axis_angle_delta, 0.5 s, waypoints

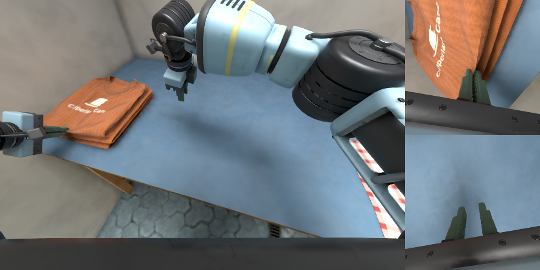R 621 68 928, 27 6 -96, 93 -29 24, 24. L 511 469 860, 70 -4 -71, -69 17 -70, 4. Base. Head 0 52. Camera 218 0 1207, 62 0 -78, 0 -100 0

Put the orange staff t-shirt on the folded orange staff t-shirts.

right position: 0.0 0.0 0.0
left position: 0.0 -0.2 0.1; rotation: -0.17 0.92 -0.35 0.1; gripper: 0.6
base: 0.0 0.0 0.0
head: -0.1 -0.1
